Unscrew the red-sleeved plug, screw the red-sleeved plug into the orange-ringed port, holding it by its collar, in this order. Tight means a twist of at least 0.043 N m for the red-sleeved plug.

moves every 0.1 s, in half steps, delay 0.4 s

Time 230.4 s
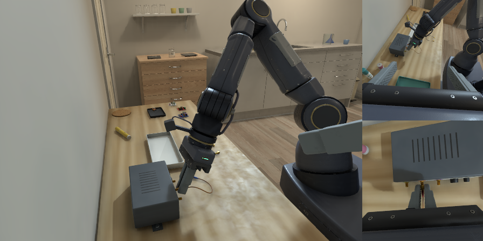C524 R494601370465587466476526593007e550503441 L539529308474556579593492537110e630486279

R504500496439500483500
R504500498443500485500
R504500498460502490510
R504500500480502495500
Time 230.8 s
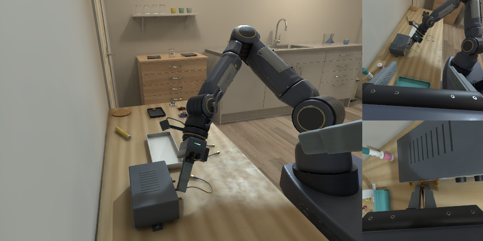C524 R494600369474567430481567572007e551530468 L539529308474556579593492537110e631486279

R502500500496500498500
hold
hold
hold
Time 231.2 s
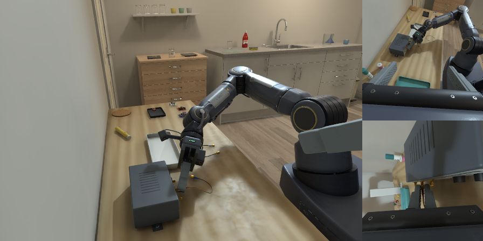C524 R494600369478545414487587548007e555558479 L539529308474556579593492537110e631486279

R502500498512500503500
R502502500532500508500
R504502500552498511500e473346442
R504502500563498513500
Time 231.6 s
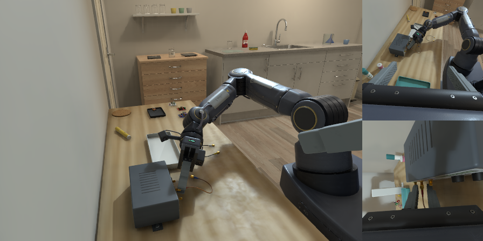C524 R494600369478545414488587548017e555558479 L539529308474556579593492537110e631486279

R502502502565500515500
R500500504561500515500
R500498504559500515500
R502496504559500515500
